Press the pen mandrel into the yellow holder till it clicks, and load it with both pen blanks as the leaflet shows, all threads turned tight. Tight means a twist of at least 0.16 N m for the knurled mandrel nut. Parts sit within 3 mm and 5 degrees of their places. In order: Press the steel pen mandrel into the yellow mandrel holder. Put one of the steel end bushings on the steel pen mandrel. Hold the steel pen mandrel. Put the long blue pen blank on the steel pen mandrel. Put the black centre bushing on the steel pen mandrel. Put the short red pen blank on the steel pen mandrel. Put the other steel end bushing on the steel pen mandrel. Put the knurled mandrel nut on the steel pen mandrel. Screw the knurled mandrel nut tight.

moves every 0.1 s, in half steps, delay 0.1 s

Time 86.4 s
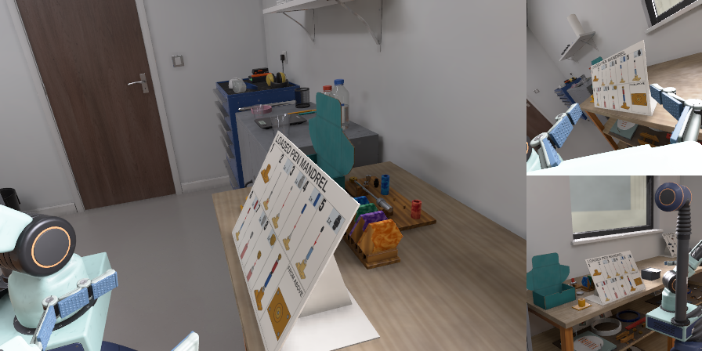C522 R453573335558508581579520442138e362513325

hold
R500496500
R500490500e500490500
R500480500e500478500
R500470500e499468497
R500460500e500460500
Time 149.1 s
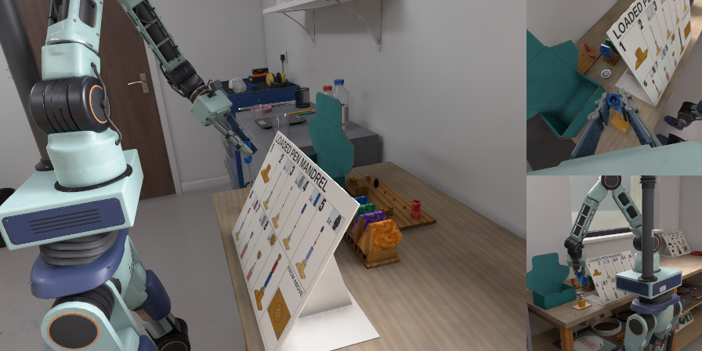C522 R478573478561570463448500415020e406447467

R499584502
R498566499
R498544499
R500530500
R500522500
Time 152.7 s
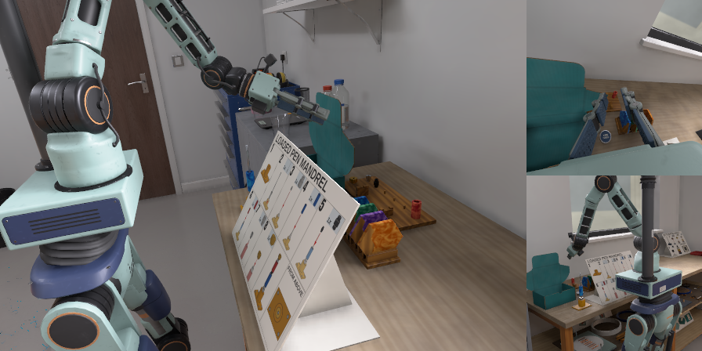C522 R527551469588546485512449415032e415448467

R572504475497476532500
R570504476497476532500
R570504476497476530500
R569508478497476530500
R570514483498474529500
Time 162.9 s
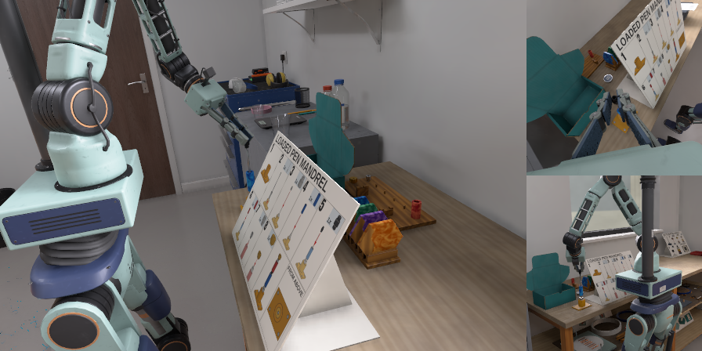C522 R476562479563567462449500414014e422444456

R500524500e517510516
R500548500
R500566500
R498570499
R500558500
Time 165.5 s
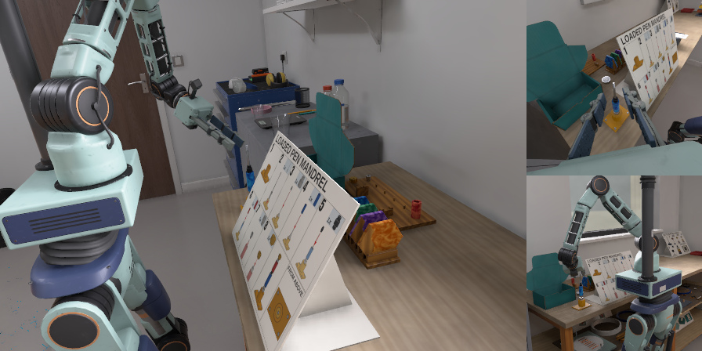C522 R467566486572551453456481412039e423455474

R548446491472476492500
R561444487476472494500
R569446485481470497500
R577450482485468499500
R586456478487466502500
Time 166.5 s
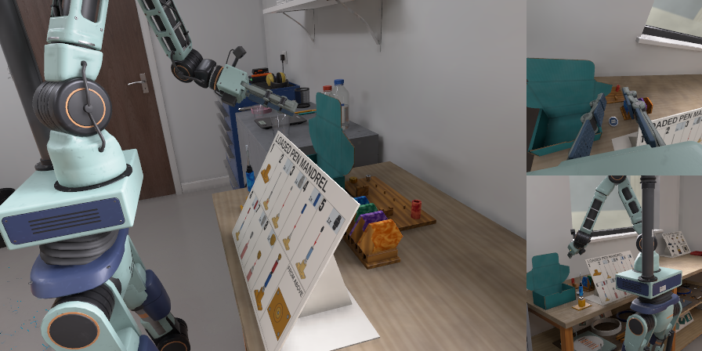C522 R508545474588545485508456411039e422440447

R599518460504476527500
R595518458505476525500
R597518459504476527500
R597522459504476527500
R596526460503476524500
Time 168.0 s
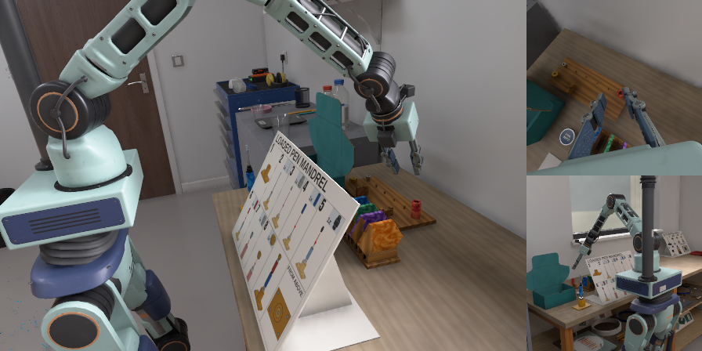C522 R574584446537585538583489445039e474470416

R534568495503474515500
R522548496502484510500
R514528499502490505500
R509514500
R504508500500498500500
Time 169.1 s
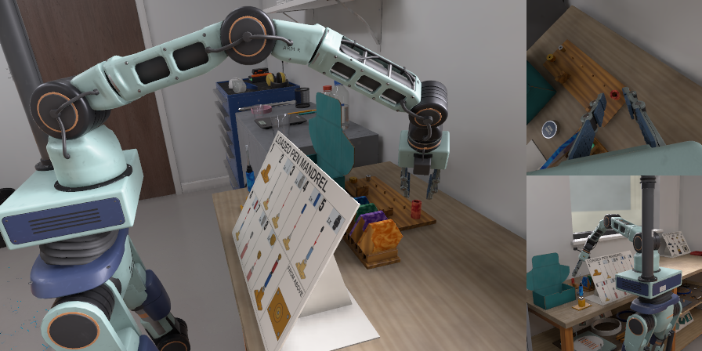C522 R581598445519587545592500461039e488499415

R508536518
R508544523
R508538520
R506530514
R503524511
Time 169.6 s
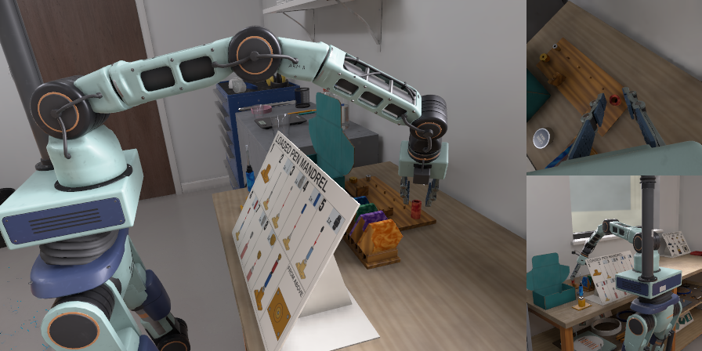C522 R583606449519587546592501462039e490508417

R503516506
R503510504
hold
hold
hold
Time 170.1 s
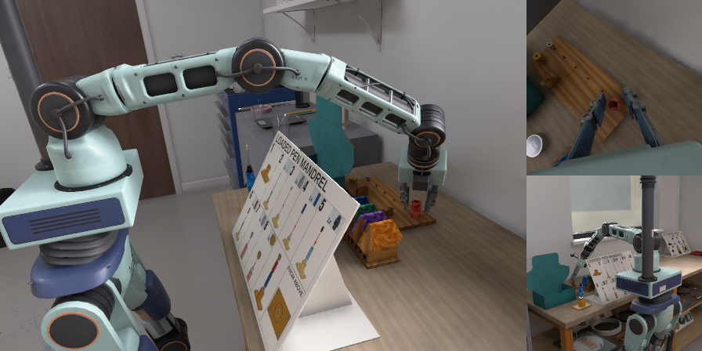C522 R583610451519587546592501462039e491512418

R500500500500500500461
hold
hold
hold
hold
hold
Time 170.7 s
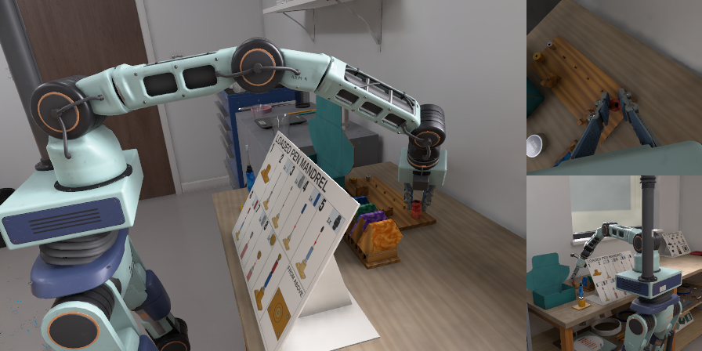C522 R583610451519587546592500462020e491512418

R500486500
R497466501501500498500
R490442502502504496500
R475424500503510495500
R462412503502514492500
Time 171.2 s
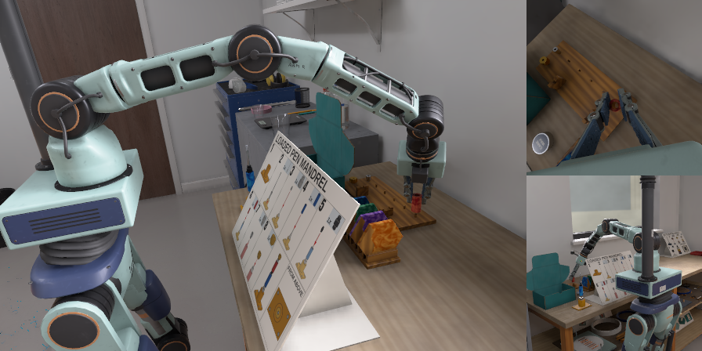C522 R583603451521586547592499460019e489504417

R452404504502516492500
R448408504502518492500
R448410504501520489500
R442410507500524487500
R437418512498526487500
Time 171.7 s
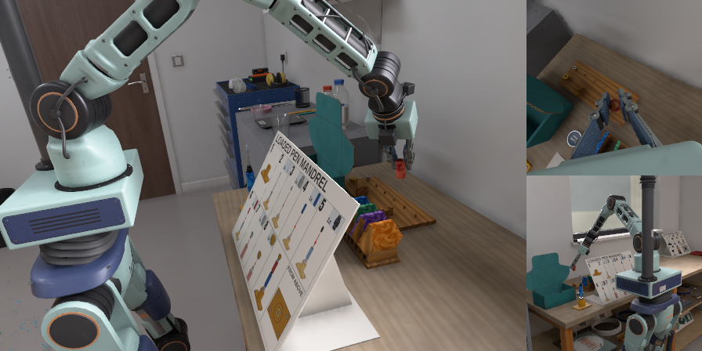C522 R570578452538582543583491445019e473469415

R432426516496530486500
R429436519496532486500
R427450522497532489500
R421460528500534491500
R419470534503536495500
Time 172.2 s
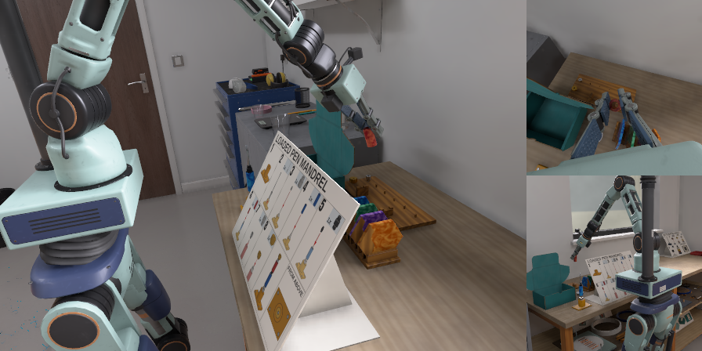C522 R552558456559576527562479424019e448446417

R415480536505536496500
R415486541506536497500
R417488542508536498500
R414486543509536500500
R413486544509536500500
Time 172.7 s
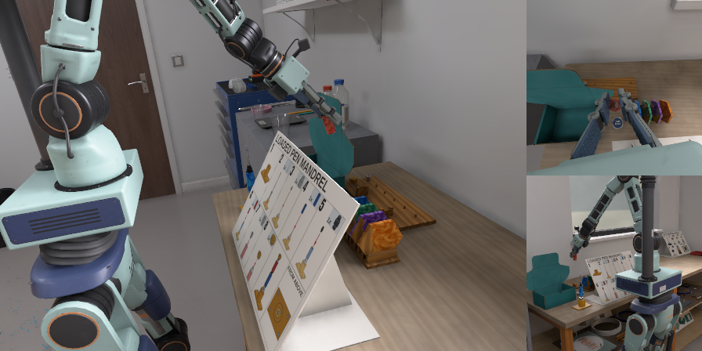C522 R529551466570571509532480407019e431438424

R418490540509536500500
R422492536510538503500
R429496528509536505500
R436500518510534507500
R445506509510534510500
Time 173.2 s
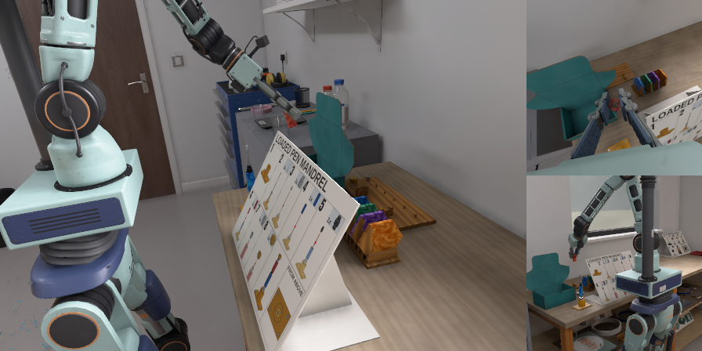C522 R507548474570571490498488401020e423436430

R453510502513534514500
R461514497513534514500
R464514495512532516500
R465516493512530516500
R467516489512530516500
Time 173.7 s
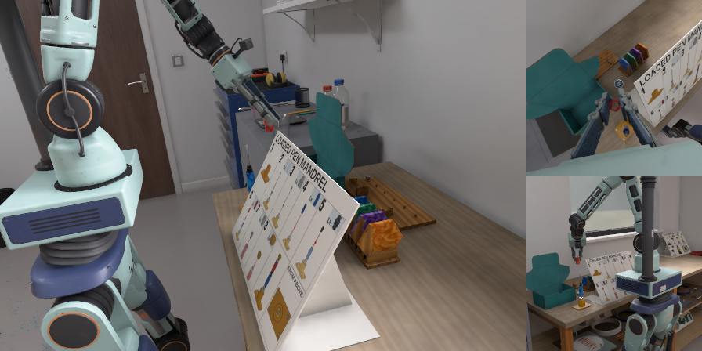C522 R494550473557579478468496405020e423436432

R473512490511526513500
R480508494509518509500
R487504495504512505500
R493502496501506503500
hold
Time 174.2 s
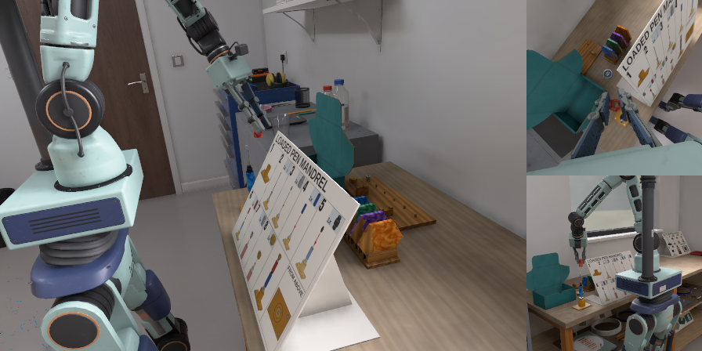C522 R487553471544586475450500414020e423436431

hold
hold
hold
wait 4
R478508516502502501500
R458516528
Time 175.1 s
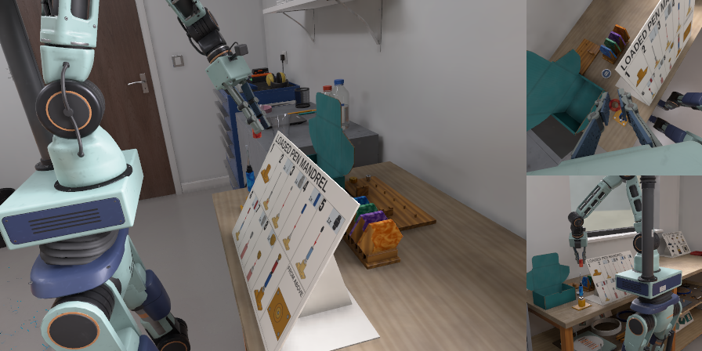C522 R487553471543587474449500414020e423436431

R458522528
R468524522
R484524512
R495526504
R500526500
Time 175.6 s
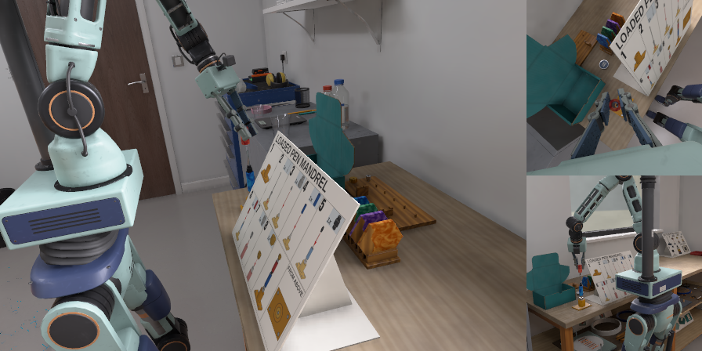C522 R479559477543587474448500414020e426438435

R500530500
R498548499
R498564499
R500556500
R499538502
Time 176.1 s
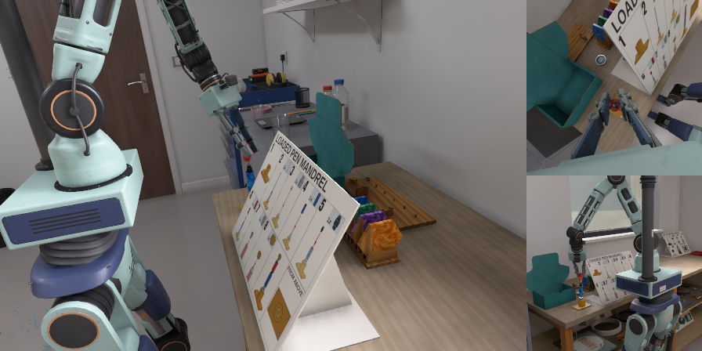C522 R478572477543587474448500414020e434442441

R500528500
R498526499
R498528499
hold
hold
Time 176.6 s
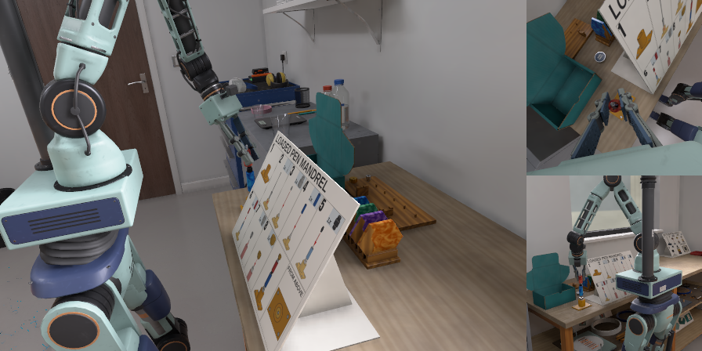C522 R478576477544587475449501414020e437444445

hold
R500506500
R499500502
R500502500
R503504499
R502504501
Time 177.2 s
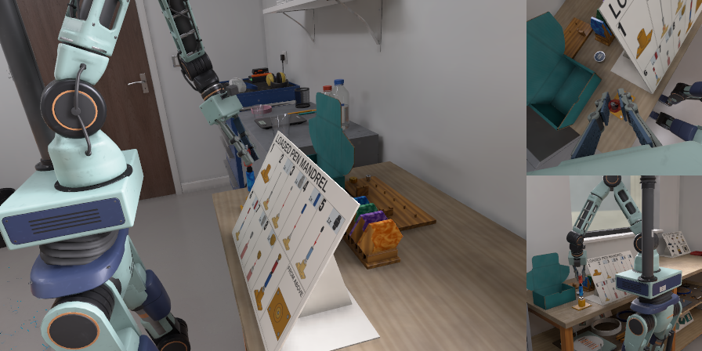C522 R478577477543587475448501414019e438445445

hold
R501504503
hold
R498504504
hold
R496504503
hold
R496504500
hold
R496504498
hold
R499504497
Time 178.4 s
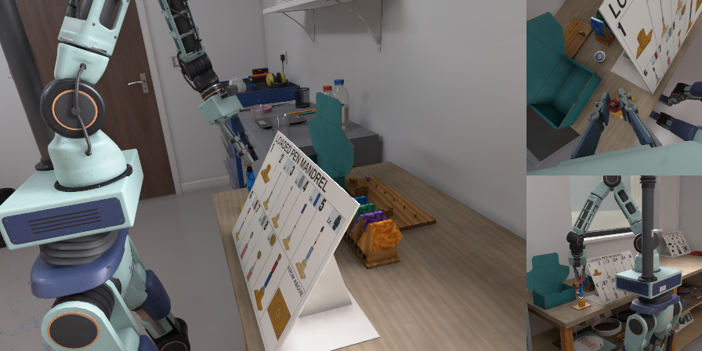C522 R478577477543587475448501414019e437444445

hold
R500508500
R499510502
R497516501
R497520501
hold
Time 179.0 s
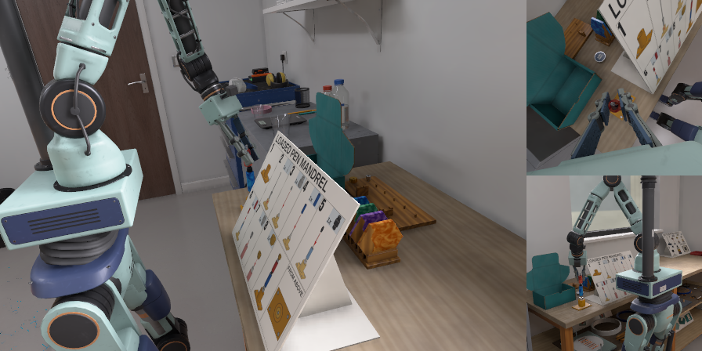C522 R478577477544586475448501414019e438445445

hold
R499510502
R500500500
R501502498
R503504499
hold
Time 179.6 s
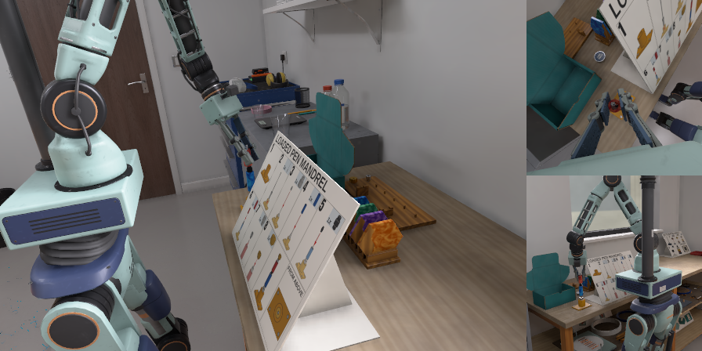C522 R478577477543587475448501414019e437445445

R503504504
hold
R500504504
R496500503
R494498503
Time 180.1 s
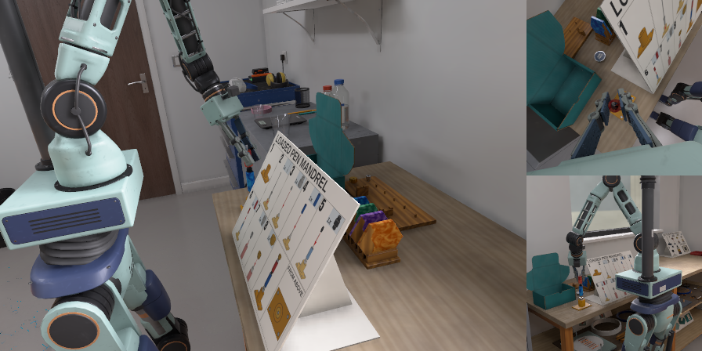C522 R479577478543587475448500414019e438445445

R495500502
R493500501
R492500498
R493500496
hold
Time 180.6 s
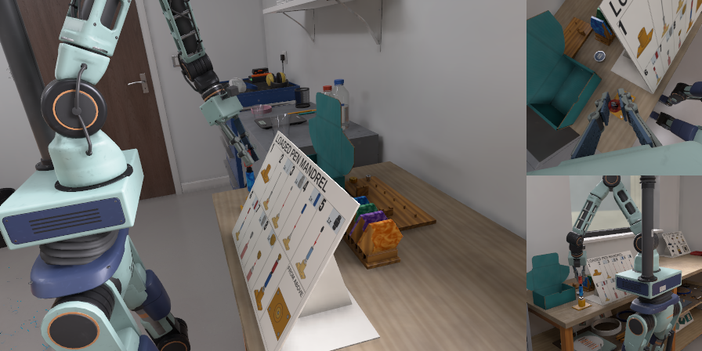C522 R478577477543587475448501414019e438445445

R496500495
R497500496
R499500497
R498502499
R499506502
R499510502
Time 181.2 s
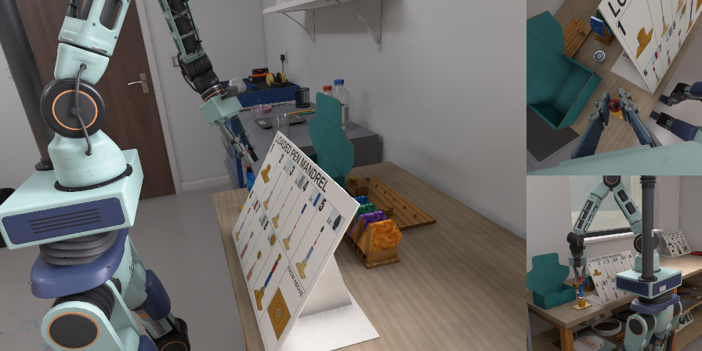C522 R478577477543587475449501414019e438445445

R497512501
R497510501
hold
hold
R497506501499500502516
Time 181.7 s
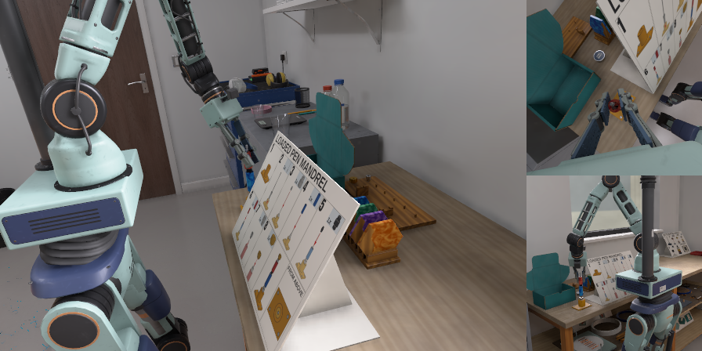C522 R478578477543587475448501414019e439445446

hold
R500504500500500500500
hold
hold
hold
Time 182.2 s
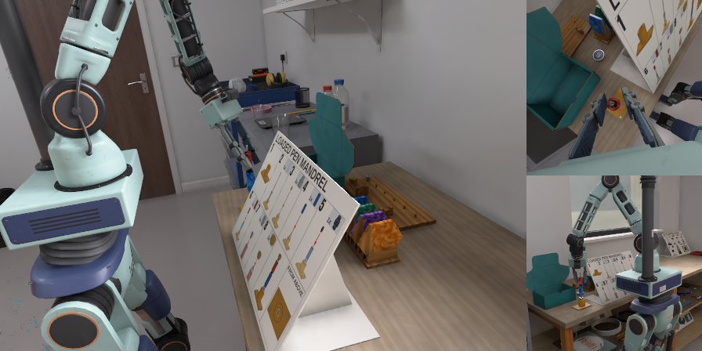C522 R478579477543587475448500414036e439446446

R487492507
R466480521
R463458523496498495500
R480432512487492486500
R503416499482488479491
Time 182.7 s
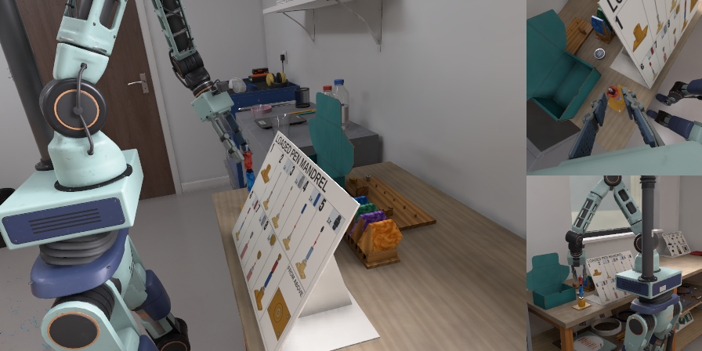C522 R472572481546585473450500414036e435444446

R523412487479486475500
R535414480477486474500
R542412477476486473500
R542416477476486473500
R544416478474484472500
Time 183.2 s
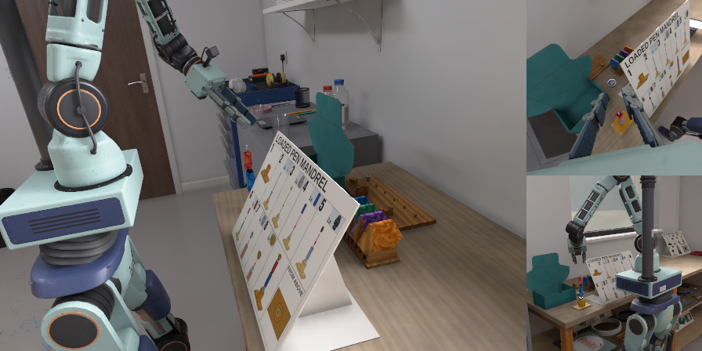C522 R480548477567566466461492408030e423439442

R550428479476480476500
R561442478478474482500
R574464480481470490500
R578492485482468500500
R582510487486466506500
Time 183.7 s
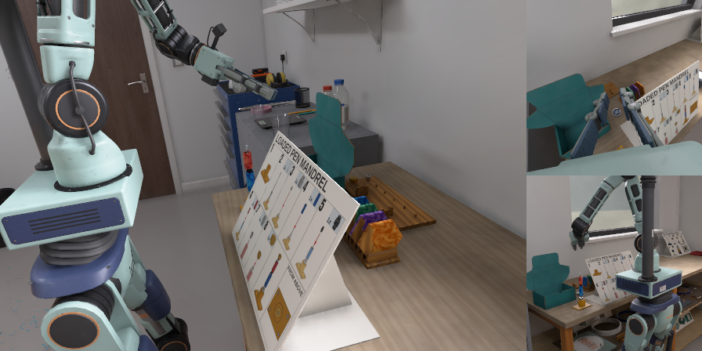C522 R496533472583548473481478404027e417436435

R579522488488466510500
R581528489489464512500
R577532491490464515500
R577530491490466515500
R576530489489466512500
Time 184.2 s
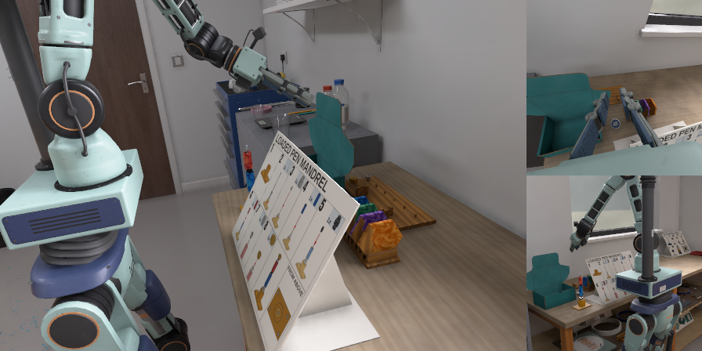C522 R518540469583555493514467407027e420435430

R579530488491464513500
R579530488490464515500
R581530489490464515500
R580532490490466515500
R578532489488466514500
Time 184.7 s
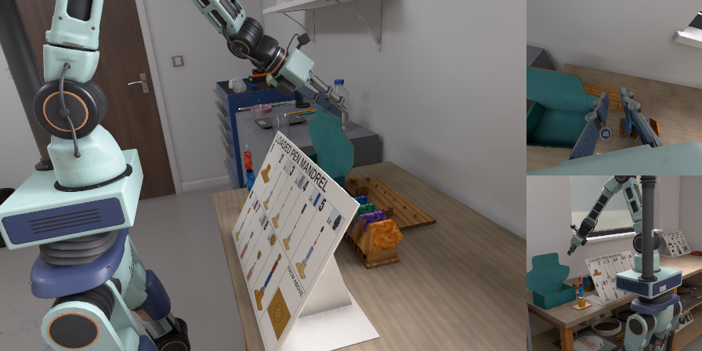C522 R539548466574566512548461421027e432438428

R576532493491466513500
R576538502490466515500
R575546513489466517500
R569554528491468518500
R564566529490470519500
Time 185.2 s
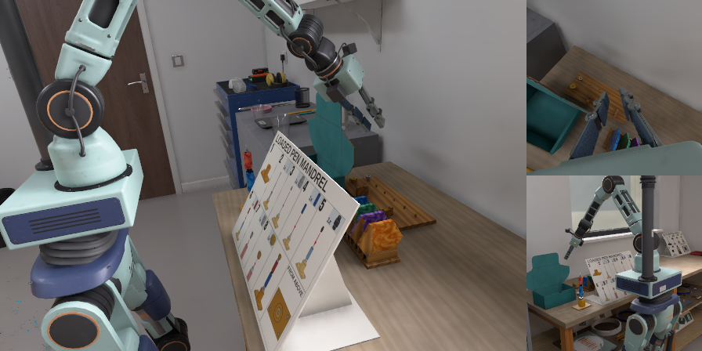C522 R559559466557579525575464444027e449448436

R559574538489470521500
R555580550490472522500
R550586556493474521500
R544586557498474521500
R527580560508474518500
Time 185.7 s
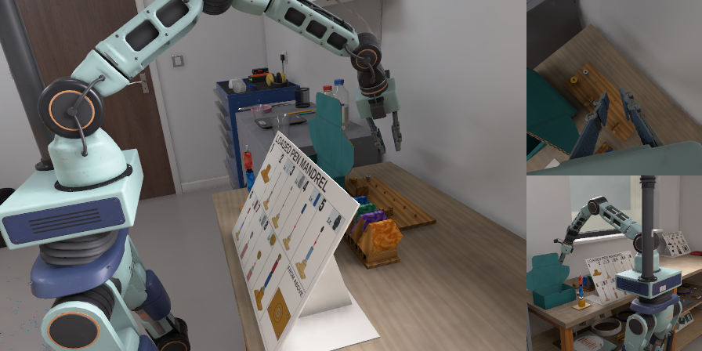C522 R574580479531591529593478470027e472475448

R507572563520476513500
R492560562529482509500
R481550558536486508500
R475538550537490506500
R473534547538490505500
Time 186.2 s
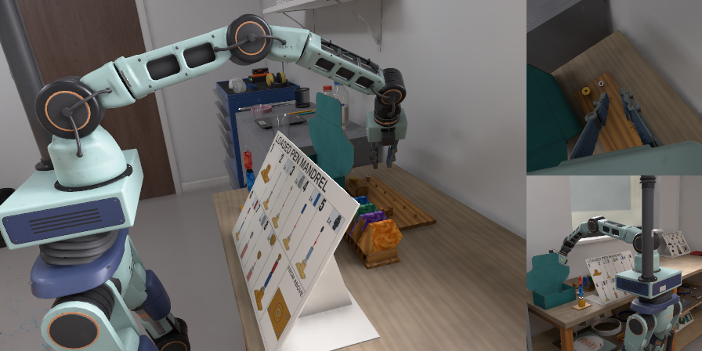C522 R573598494512585552599495486027e485502443

R477526542532492503500
R484520530523494503500
R491510518515496501500
R495506509509500500500
R497502505504500500500
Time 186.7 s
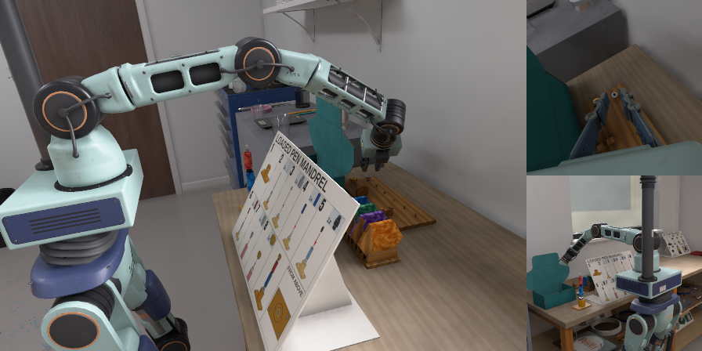C522 R569604503506572569600500491027e489512436

hold
hold
hold
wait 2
R500518513
R500532525
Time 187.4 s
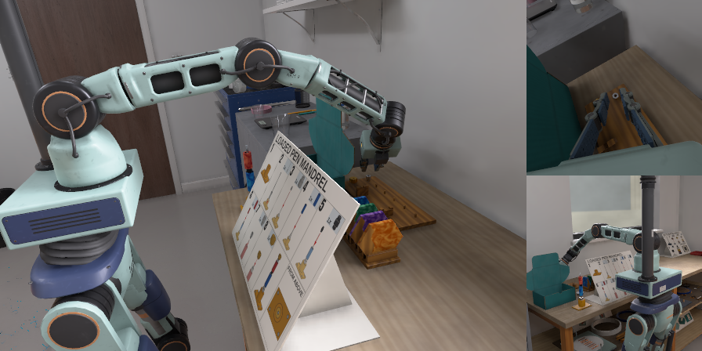C522 R569604503506571570600500491027e489512436

R500536525
R501524514
R501518507
R502510505
R500504504
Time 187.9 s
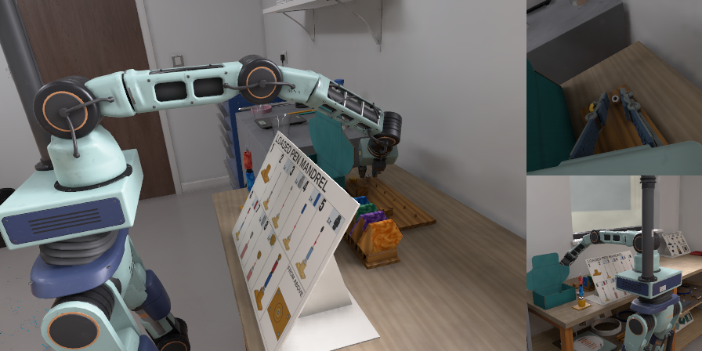C522 R569611508506571570600500491027e489521438

R499502502
hold
hold
R500500500500500500473
hold
hold
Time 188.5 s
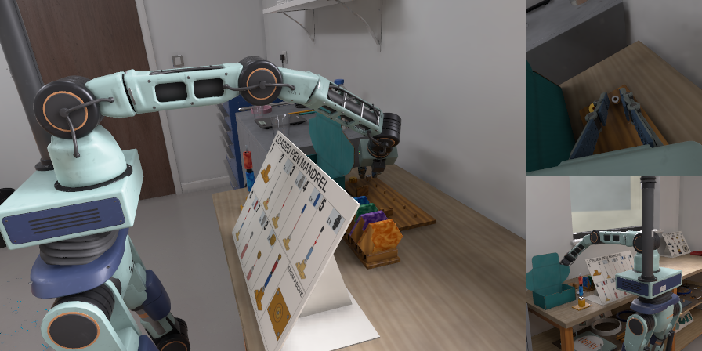C522 R569612508506571570600500491024e489522439

hold
hold
hold
R501488498
R502466496
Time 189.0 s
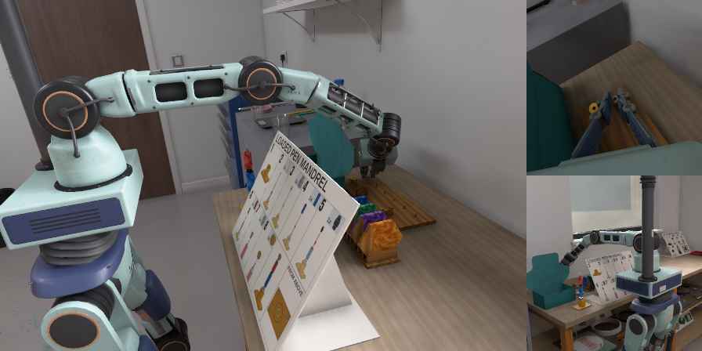C522 R569612508506571570600500491014e489522439

R506444485503500499500
R513430466506500497500
R519420447507500495500e500442466
R521416439507502495500e497440462
R512418439507506495500e490426459
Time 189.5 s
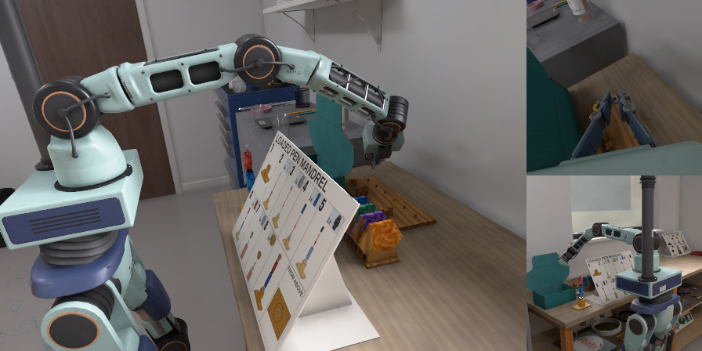C522 R571596501508568573600498490014e489509434

R503416434502514496500
R488422437496522500500
R477428440490530502500
R467438442487532502500
R466442445486532504500
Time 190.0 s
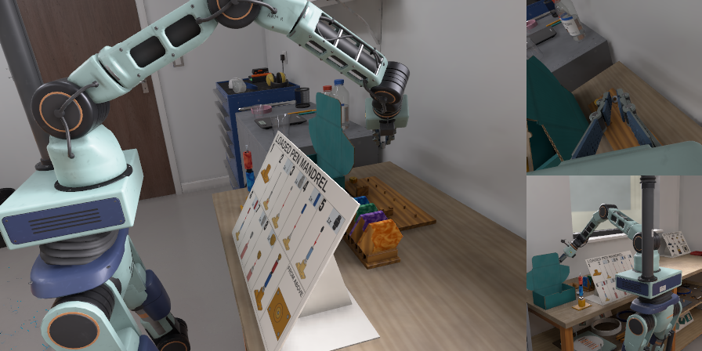C522 R571575484523568570596495473014e481481425

R466444448486534504500
R465444450485534503500
R463444451485534503500
R459448458487534502500
R454454467490536502500
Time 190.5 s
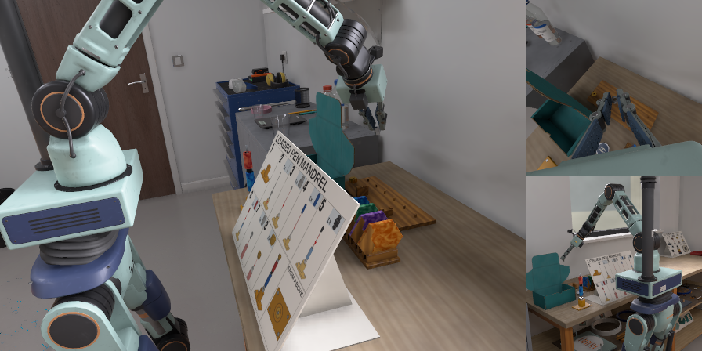C522 R561559470541576551583491445014e461455426

R447460481494536499500
R437466496497536494500
R429474510498536490500
R432484518500532491500
R442492519501526494500e453482482
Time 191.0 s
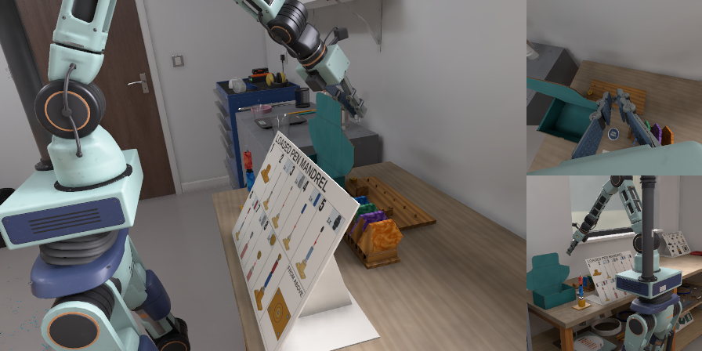C522 R547549465557576532562486423014e437441429

R452498518501520494500e474488477
R450498517502520492500
R438492526504524488500
R424492532504530488500
R418492531504534488500
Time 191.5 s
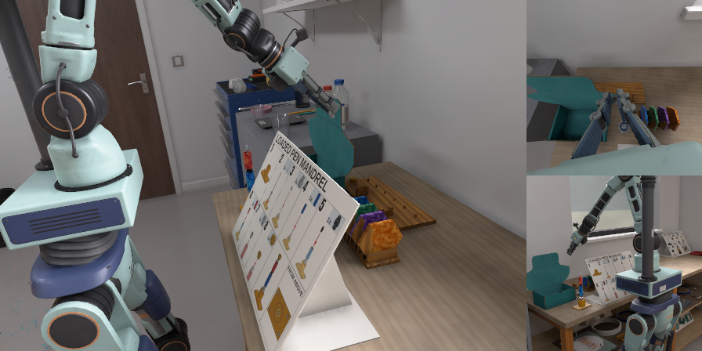C522 R529546471571568517539483409014e426436426

R418496527503536490500
R421502521504536493500
R424508516506536497500
R428514512509536500500
R430520508509536505500
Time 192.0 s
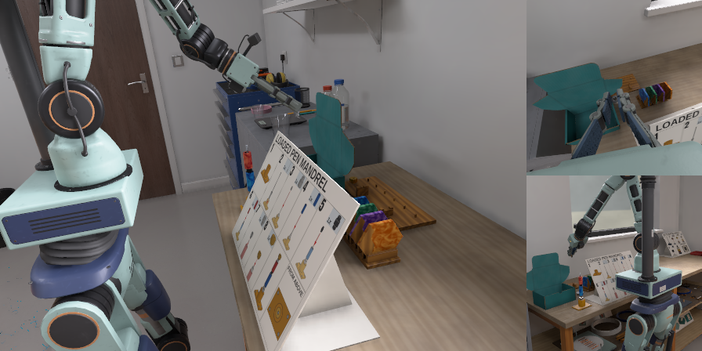C522 R507544477579561495505485401014e420436432

R434524505508536506500
R437526503510536507500
R437528503511536508500
R440528502511536508500
R440526502511534508500
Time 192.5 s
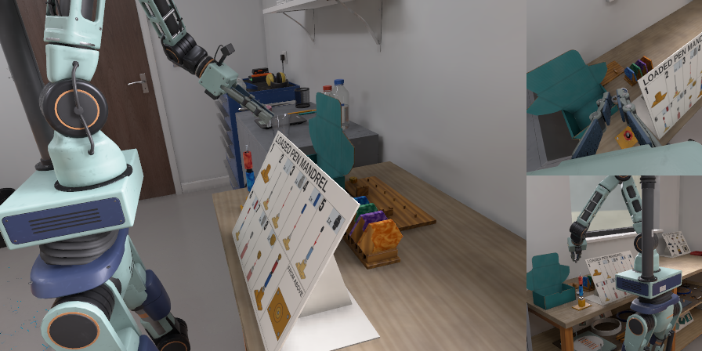C522 R490550478572565476473494404014e424438439

R444524502511532506500
R459518501507524504500
R472512501504516505500
R486508501503508504500
R493504501502504501500
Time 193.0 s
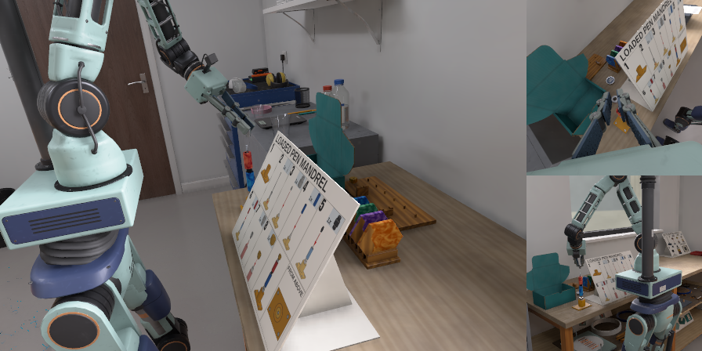C522 R477555478562570464450500413014e426440445

R496502500502502501500
hold
hold
hold
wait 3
R500512504
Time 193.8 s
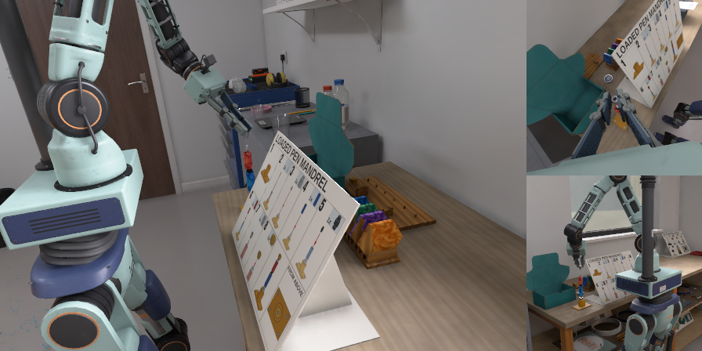C522 R476555478561571464449501414014e426440445

R500524509
R501526507
R499520502
R500516500
R500516500
